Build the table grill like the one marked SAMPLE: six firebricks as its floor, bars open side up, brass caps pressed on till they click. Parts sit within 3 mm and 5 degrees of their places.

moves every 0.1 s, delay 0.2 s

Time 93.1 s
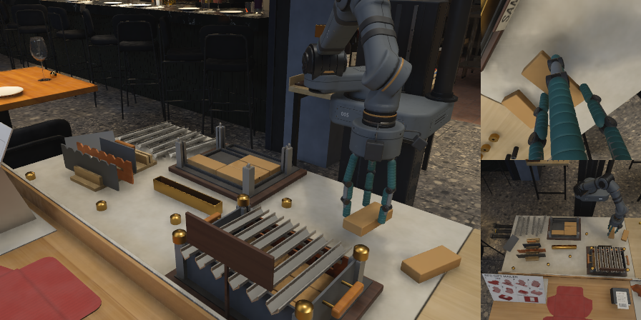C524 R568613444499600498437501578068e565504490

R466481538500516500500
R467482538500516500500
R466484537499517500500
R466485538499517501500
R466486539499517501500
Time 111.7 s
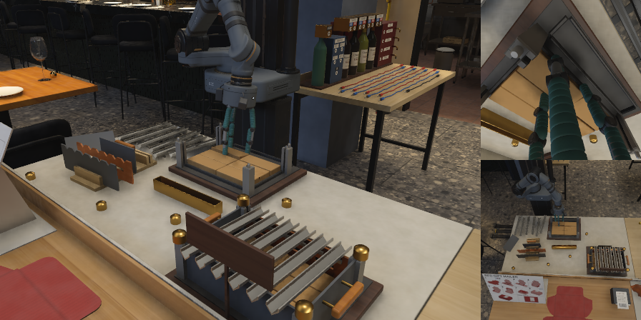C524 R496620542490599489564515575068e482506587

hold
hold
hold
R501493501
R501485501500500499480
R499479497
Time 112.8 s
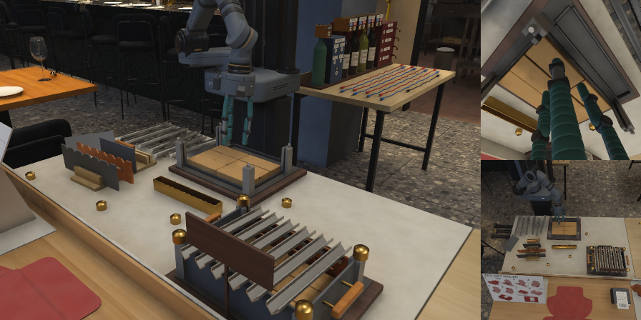C524 R495610538492599490564513575057e479501587

R479498453502499498500
R479500453501499499500
R479501453501499499500
R479503453501500498500
R479506453501500498500
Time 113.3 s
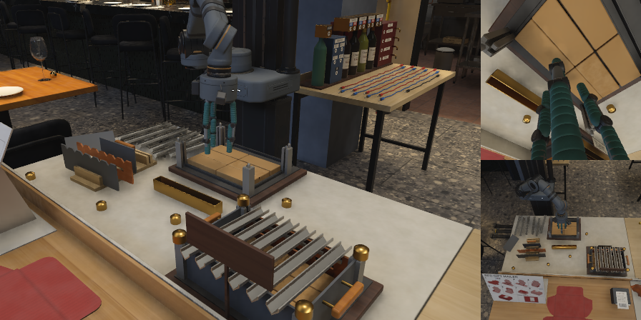C524 R484607512496600496564506577057e474509567

R480508454501499499500
R482511460501499499500
R486513468
R490513480499500500500
R495510491
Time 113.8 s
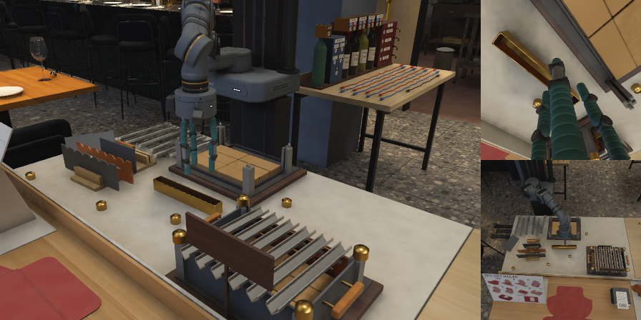C524 R474611488500600500563500578057e471524545

R497505496
hold
hold
R500500500
R500501500
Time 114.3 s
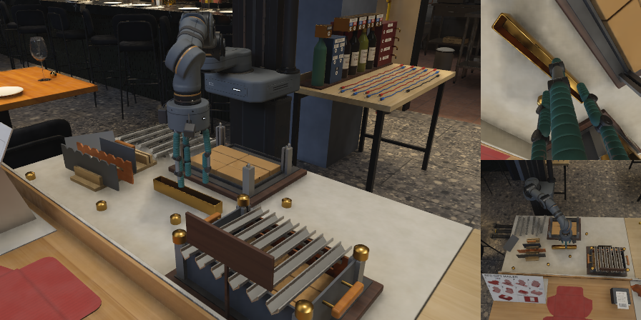C524 R471615482500600500563500578057e471531540

R501505501
R502510501500499500500
R502514501
R501516501501499500500
R500516501
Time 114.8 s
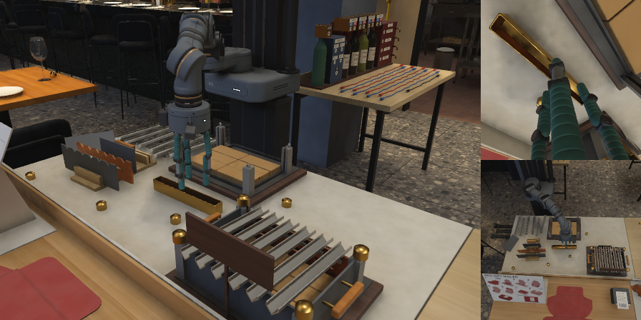C524 R471617482500600500562500578057e471532541

R500514500
R500511500
R500508500
R500504500
hold
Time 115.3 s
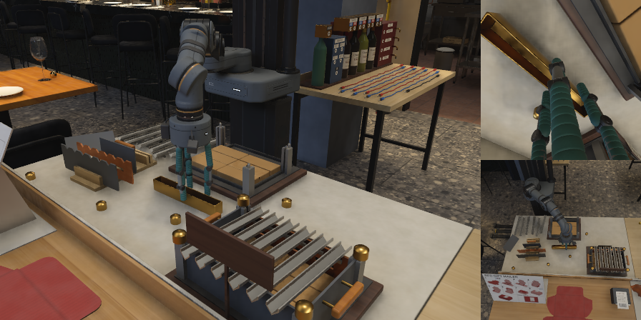C524 R472625483500600501561499579057e471536539

R500500500
R500500500500500500479
hold
hold
hold
hold
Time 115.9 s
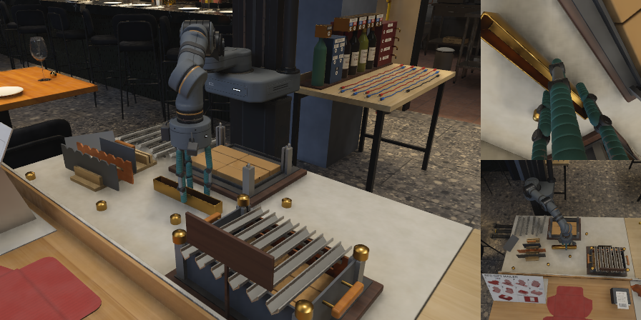C524 R472626483500600501561500579051e471536539

hold
hold
hold
hold
hold
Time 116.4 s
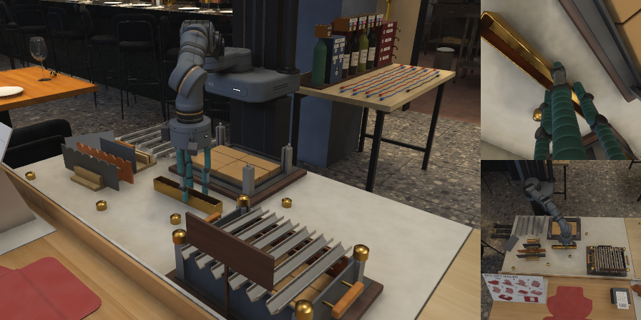C524 R472626483500600501561500579044e471536539

R500492500
R501481501
R502466503
R505454507
R511451514500500500500e503469516
R517454521
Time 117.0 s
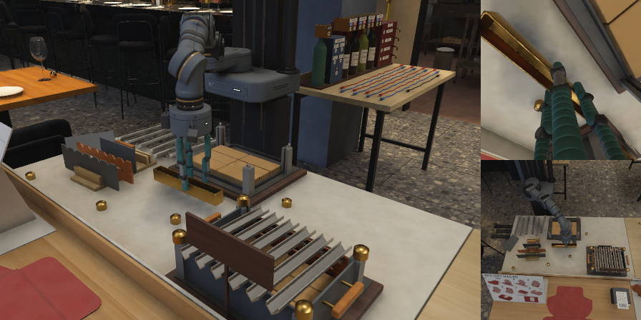C524 R472616484500600500562500579044e471531541

R522459527
R526464531501501500500
R529470535
R531475538501501500500
R532480540
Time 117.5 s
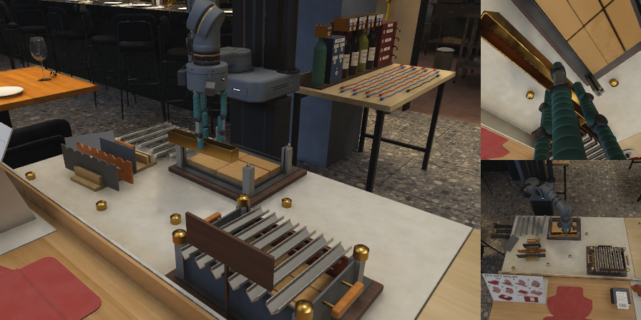C524 R483593497500600499562501578044e474513554

R533485540501501499500
R534490541
R535494542502501500500
R535499542
R534505541501501500500
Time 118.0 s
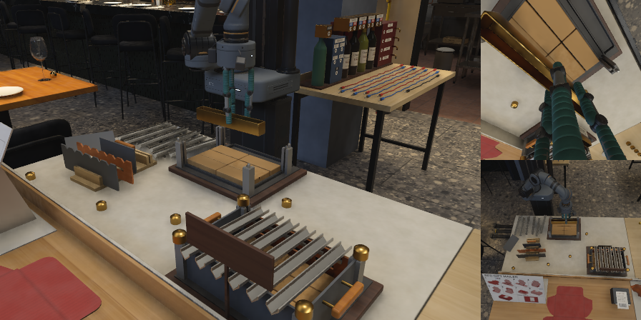C524 R501585519500600499563501577044e479499572

R532513539
R530521537
R523532528501501500500
R515541518
R506542508501500499490e510520493
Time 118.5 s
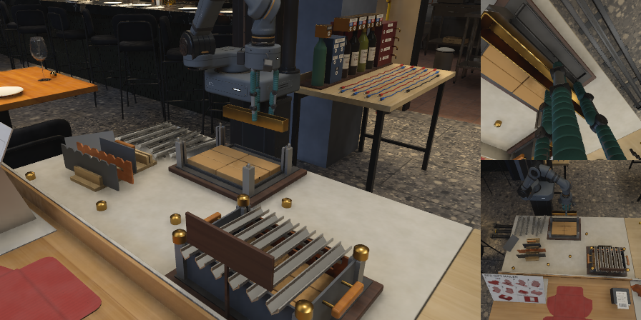C524 R518593540500600499565501576044e486495584

R501537502
R499526500
R499516499
R500507500
hold
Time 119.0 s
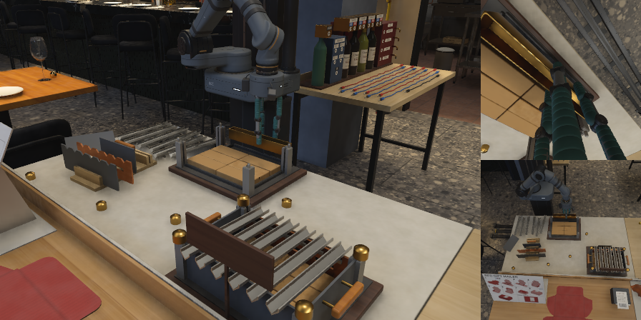C524 R520612543500600500565499576044e491503581

hold
hold
R499504498
R498510497
R498513497
R499512498
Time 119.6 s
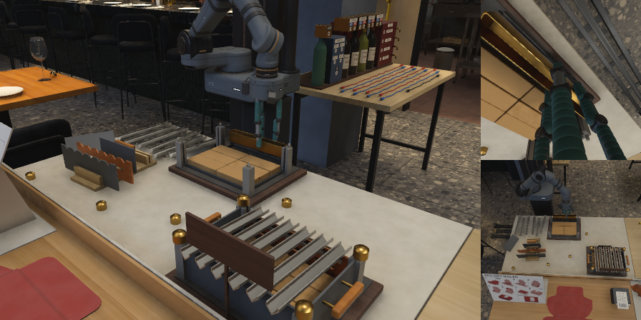C524 R520614543500600500565500576044e491504580

R500510500
R500508500
R500505500
R500501500
R500500500500500500500
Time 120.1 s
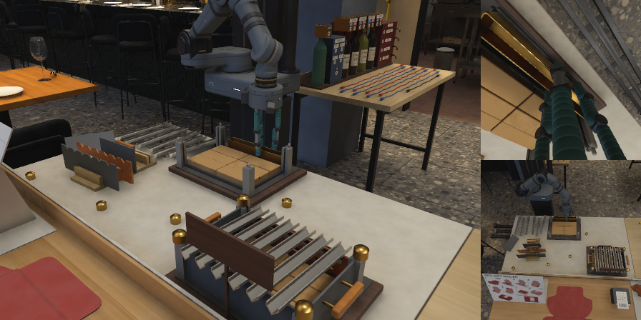C524 R520620542500600500565500576044e493508578

hold
hold
R500501500500500500510
hold
hold
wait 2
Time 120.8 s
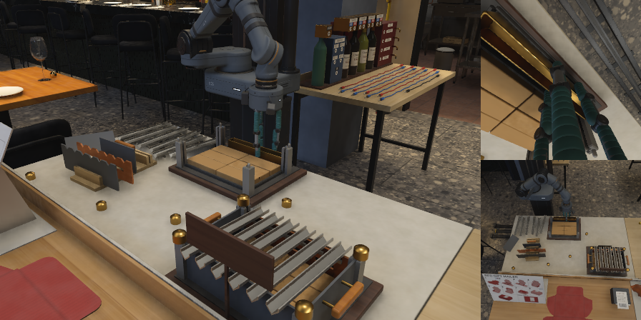C524 R520621542500600500565500576050e493508577

hold
R500492500
R499483500
R491476498
R481472496500500500469
R467474492
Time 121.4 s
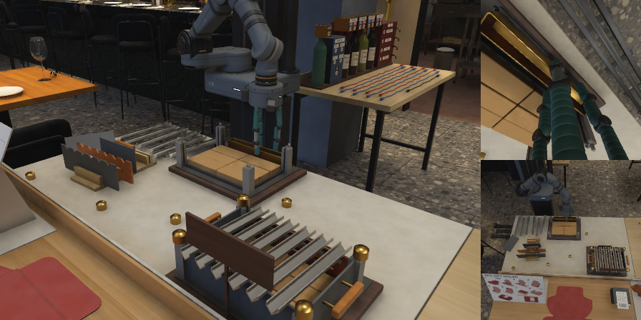C524 R520617542500600500565500576054e492506579

R456478490501499500500
R451482488
R450485488500499501500
R450487488
R450488488
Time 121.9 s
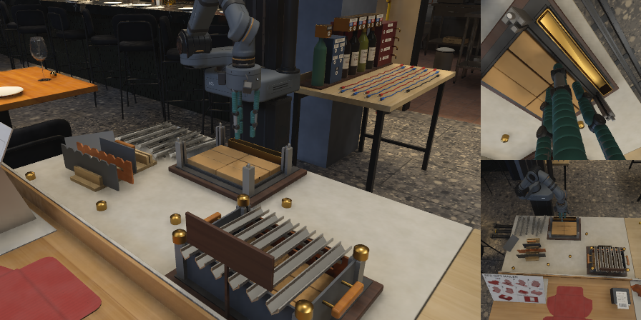C524 R501604537501600501564499577035e479499582

R449490487500499500500
R449492488
R449492488500499501500
R449493487
R449494487500499501500
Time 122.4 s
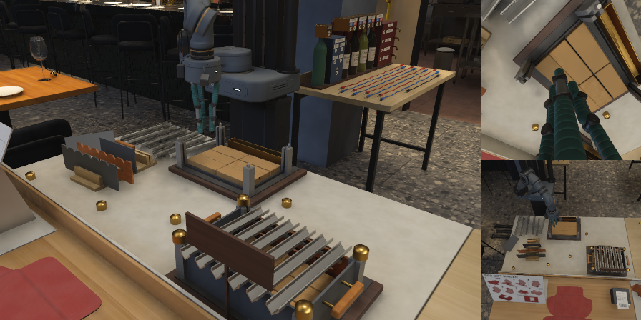C524 R473598530501600500563499578023e464497582

R448495488
R448496488
R449496487499499501500
R449497487
R448499488500499501500
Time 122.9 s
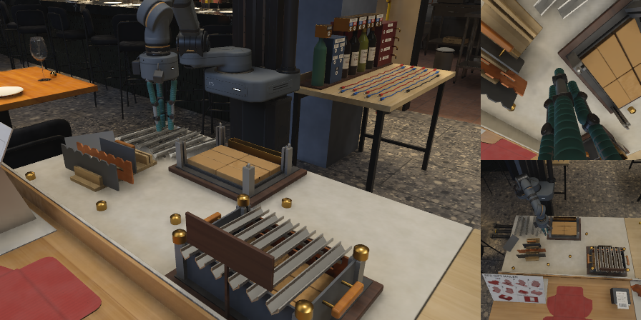C524 R445594523501600501562499579023e451501578

R448501488
R448502487499499501500
R449504487499499501500
R450507488
R456511489500499501500
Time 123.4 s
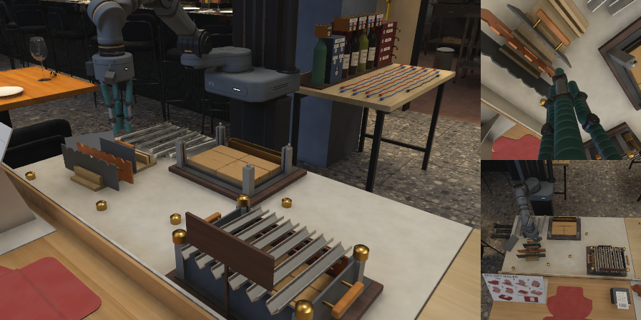C524 R416594516501600500560499580023e437510570

R465514490
R479514494
R490512497
hold
R499501499
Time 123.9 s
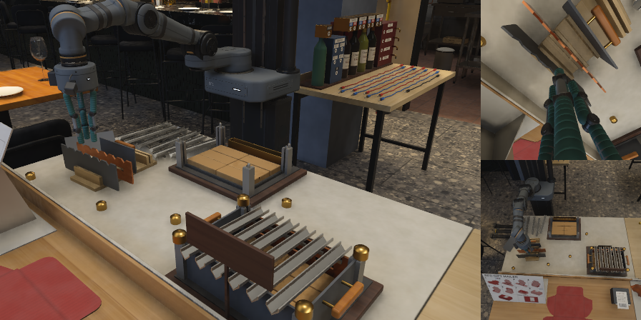C524 R395600511501600501559499581023e427527560

R500500499
hold
R500501500
R501506499
R502511498500499500500
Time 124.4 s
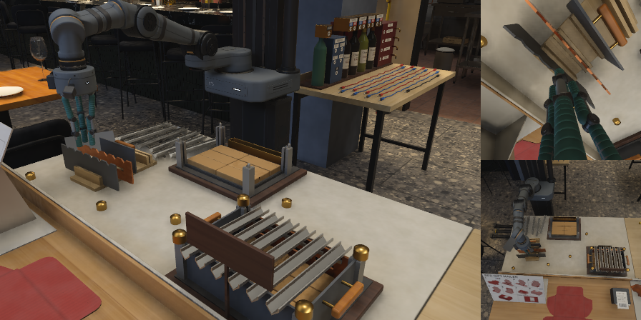C524 R394602511500600500559500581023e427528560

R502515497
R501517498499499500500e496509501
R500517499e496509502
R499515500
R500512499
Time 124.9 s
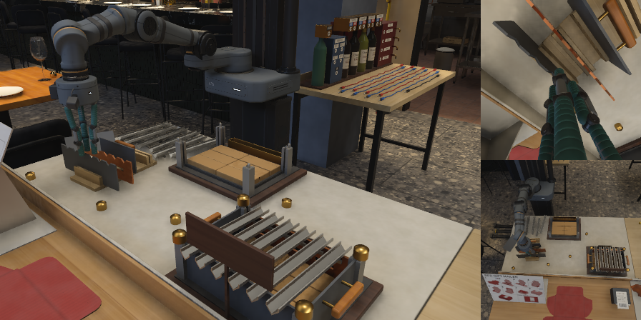C524 R395609510500600500558500582023e426531560

R501509499
R500504500
hold
hold
R500500500500500500477
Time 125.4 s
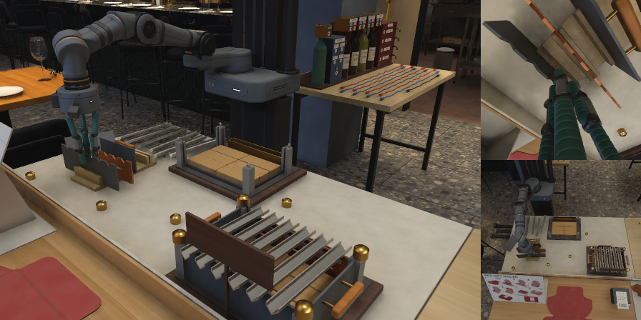C524 R395614510500600500558500582023e426533560

hold
hold
hold
hold
hold
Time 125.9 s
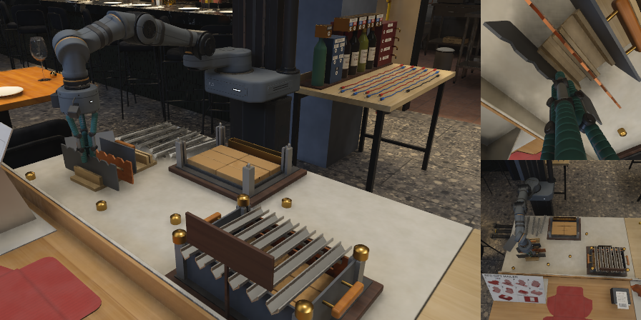C524 R395614510500600500558500581010e425533560

hold
hold
hold
R500500500
hold
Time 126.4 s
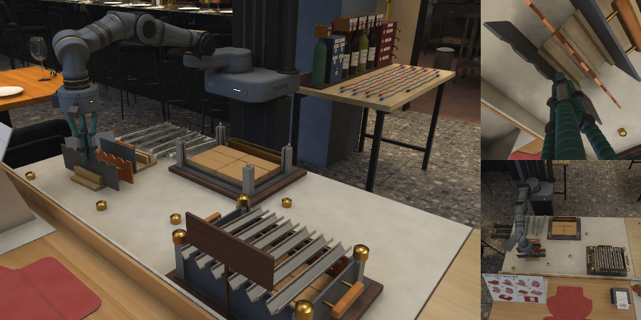C524 R395614510500600500558500581010e425533560

hold
R500493500
R500484500
R500475500
R504469500
R516466499500501500500
R529466498
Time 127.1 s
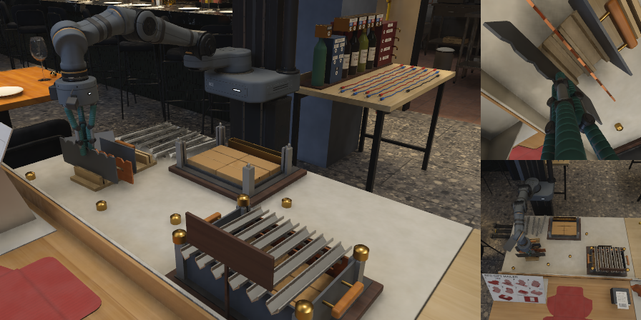C524 R395607510500600500558500582010e426531560

R542470498500501500500
R548475499
R551479499500501499500
R552482498501502499500
R553485498
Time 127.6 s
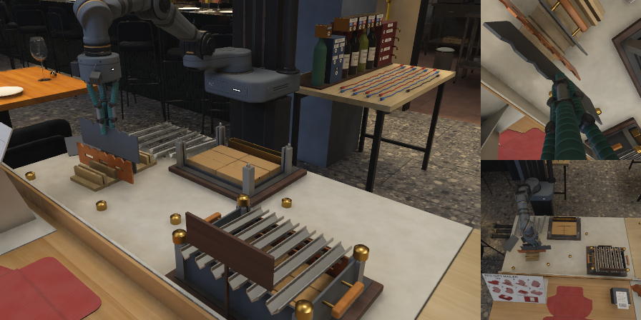C524 R415592509500600499559501580010e436516563

R554487498500501500500
R553489498500501500500e525491504
R553490498500501499500e524493502
R553492498500501499500
R554493498500502499500
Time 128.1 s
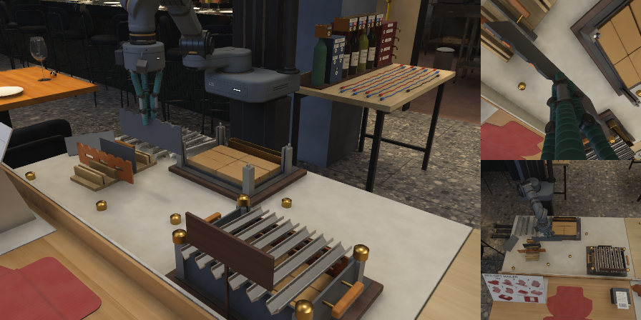C524 R444585508499600500562500579009e452506566

R555495498
R553497498500501500500
R547501498
R539504498500501500500
R525506499
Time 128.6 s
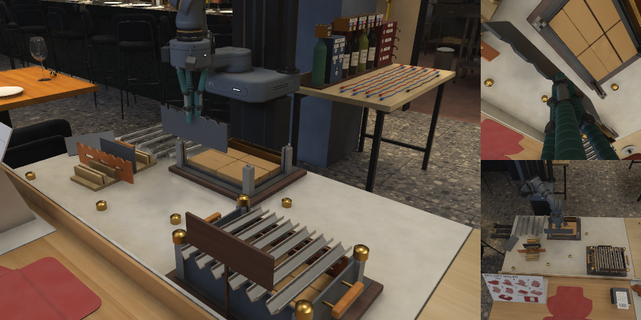C524 R473583507499600500564500577009e466503566

R513506500500500499500
R504503500
hold
hold
R500502501
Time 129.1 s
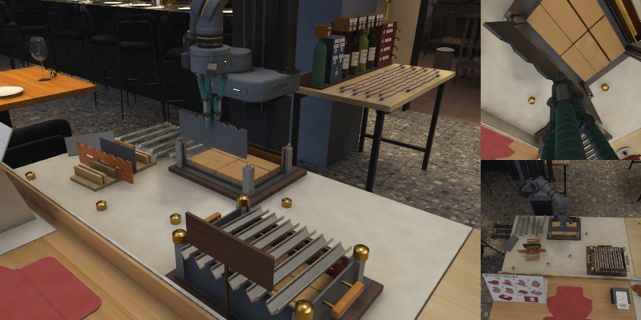C524 R483587506500600501565500576009e473504564

R501507500
R501509500
R501509500
R500509500
R500510501
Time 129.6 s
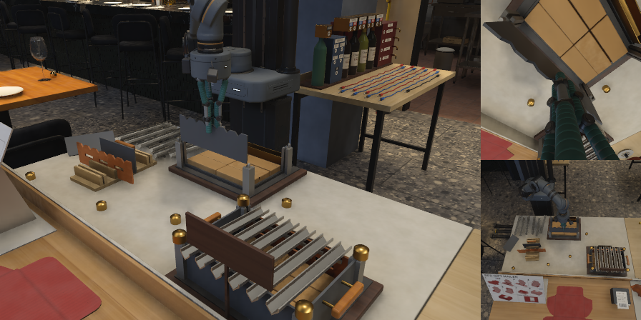C524 R483591506500600501565500576009e473506563

R500517501
R500523501
R500526500
R500526500
R500521501
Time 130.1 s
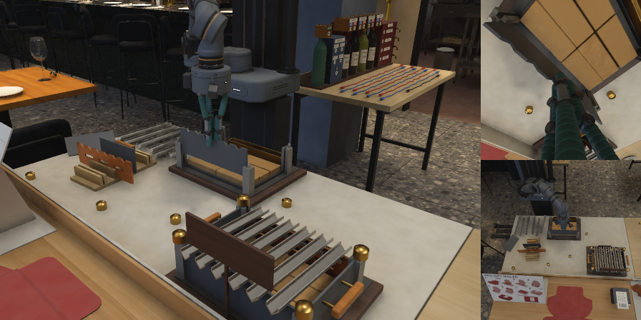C524 R483601506500600500565500576009e473509562

R500514501
R500508501
R500506501
hold
hold
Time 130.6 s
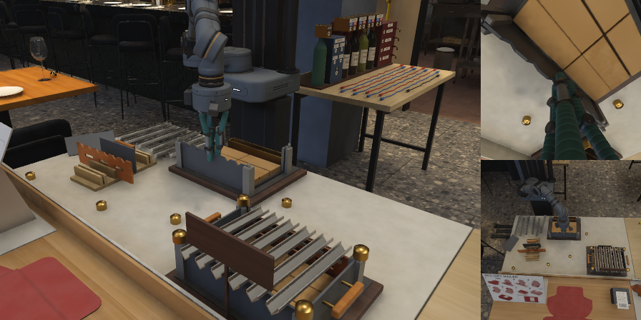C524 R483611506500600500565500576009e473514560

R500498500
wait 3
R500500500500500500510
R500500500500500500509
hold
hold
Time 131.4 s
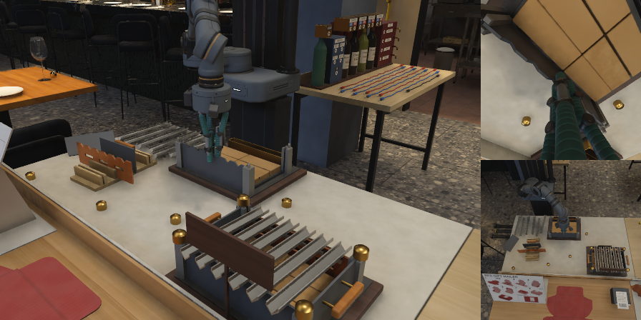C524 R483611506500600500565500576012e473514560

hold
hold
R500493501
R499485501
R494480501
R486479503500500500504
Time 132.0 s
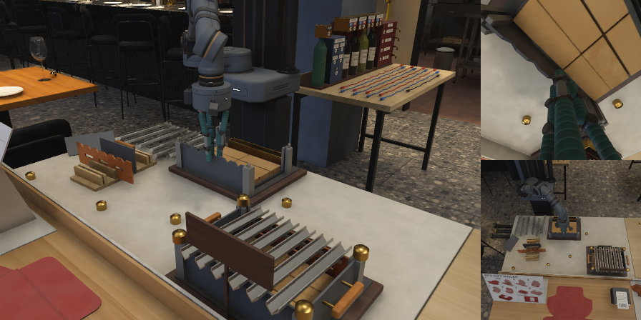C524 R483609506500600500565500576019e473513560

R471482506
R457486508500499500500
R449489509
R448493509501499500500
R448495510501498501500
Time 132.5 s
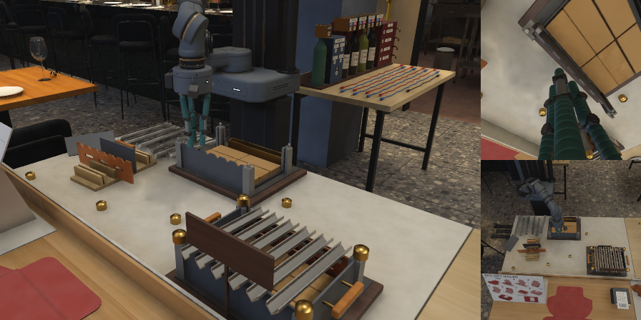C524 R468600509500600500564500577023e466508565

R448497510500498501500
R448498510500499500500
R448499509500499500500
R448501509
R449502510500498500500
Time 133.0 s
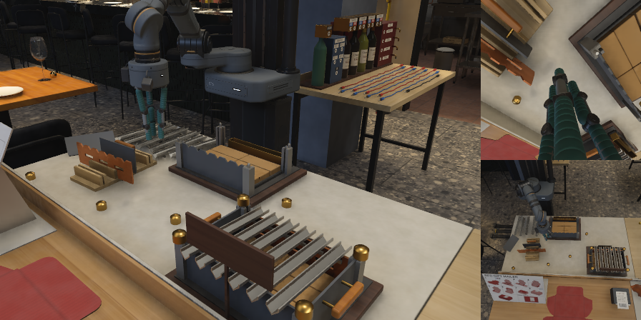C524 R439597514500600500562500578023e450506570

R448503510
R449506509500499501500
R456509508500499501500
R464511506
R477511504500499501500
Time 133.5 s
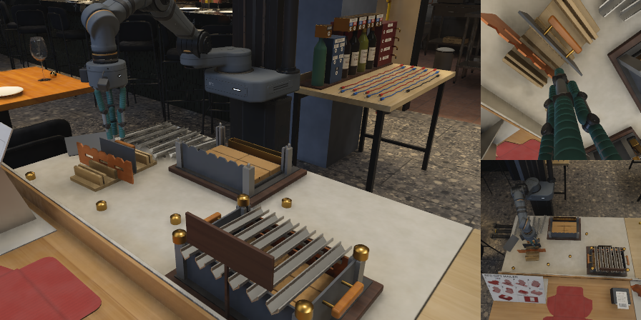C524 R411599519501600500560500580023e435511572

R489510502
R496505500
hold
hold
hold
